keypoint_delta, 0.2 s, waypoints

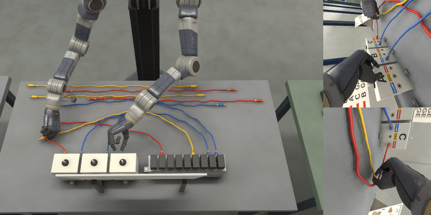R -529 1176 484, -64 65 -41, 51 -4 -86, 0, tips 16 38 123, 16 61 125, 7 45 65, -10 42 58, -21 41 53. L -178 1089 395, -2 68 -73, 100 4 0, 7, tips 15 -31 124, 15 -63 126, 6 -44 74, -9 -40 66, -21 -39 59. Base. Camera 1202, 0 88 47, 100 0 0

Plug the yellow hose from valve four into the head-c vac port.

R484515499506508504506508504t500506498i501491497m500500499r500501498l500501498 L501499500504501500495501500t500501500i499499500m501501499r500501499l500500500 B499500500
